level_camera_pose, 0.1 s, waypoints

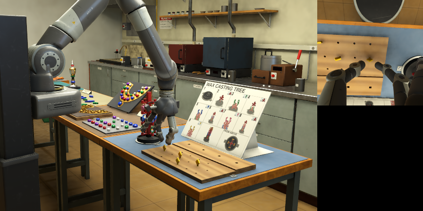R 30 423 1504, -1 100 1, -55 -2 83, 26, tips 0 -26 176, 30 124 157, 0 23 178, -30 122 159. Base. Camera 480, 0 19 98, 100 -1 0
R507606626499600501445498583026t500500500i500500500m500500500r500500500 B500500500

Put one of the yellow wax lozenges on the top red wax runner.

R507606626499600502445498583026m500499500r500503497 B500500499
